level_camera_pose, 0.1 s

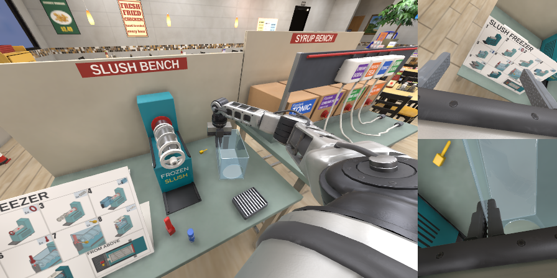R 47 449 549, 0 100 0, 100 0 5, 4. L -485 131 -111, -33 70 63, 76 -20 61, 110. Base. Head -39 37. Camera 575, 0 60 80, 100 0 0
R512612387500600500600500505004 L379533222467570563576480561110 B500500500 E500500

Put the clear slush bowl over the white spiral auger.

R512609387500600500600500505000
